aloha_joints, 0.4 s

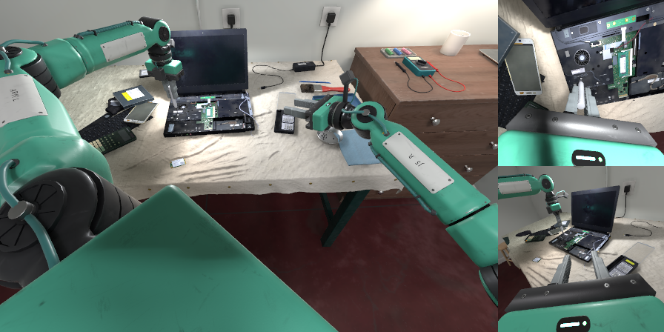R joints 70 -4 -75 67 -68 31 -50, 609 333 189, -1 97 -26, 100 0 0, 40. L joints 104 86 -109 72 93 -85 -170, 475 758 110, 0 -2 -100, 42 -91 2, 12. Torso joints 528. Camera 112 56 575, 48 44 -76, 67 -74 0
[1.807, 1.497, -1.902, 1.250, 1.631, -1.484, -2.962, 0.11, 1.215, -0.070, -1.310, 1.166, -1.179, 0.548, -0.864, 0.37, 0.528]

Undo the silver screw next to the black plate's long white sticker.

[1.800, 1.499, -1.904, 1.254, 1.633, -1.474, -2.960, 0.00, 1.215, -0.071, -1.310, 1.166, -1.179, 0.548, -0.865, 0.37, 0.528]
